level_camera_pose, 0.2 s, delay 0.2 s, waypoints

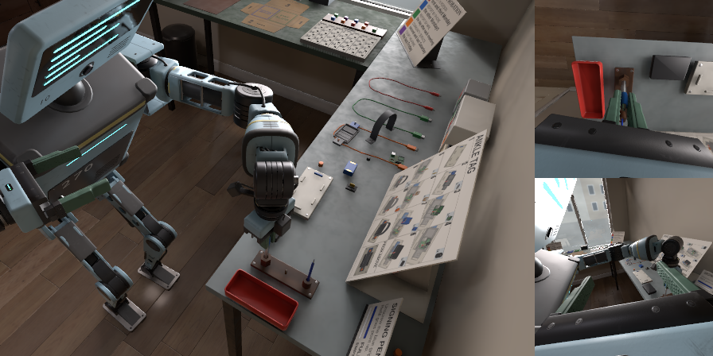R -284 446 401, 73 7 68, 68 -12 -72, 110. L 34 693 423, 0 100 -1, 65 1 76, 12. Camera 806, 4 75 66, 100 -5 0
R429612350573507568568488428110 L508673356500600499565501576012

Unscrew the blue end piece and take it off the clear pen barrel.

L509673356500600500481500598008
